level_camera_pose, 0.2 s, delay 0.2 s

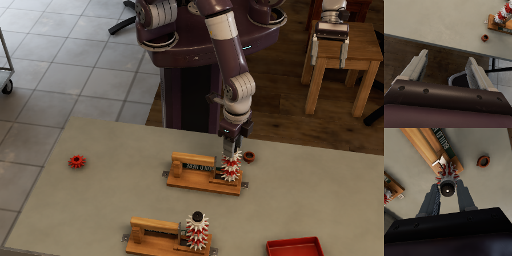R 119 984 908, 0 100 1, 55 0 83, 35. L 424 903 1190, -10 73 -68, -99 0 14, 76. Base. Camera 2001, 0 71 71, 100 -1 0
R530746477500600501555500583035 L606726548490573432401500514076 B500500500

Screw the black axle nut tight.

R530746477499600501557500582000
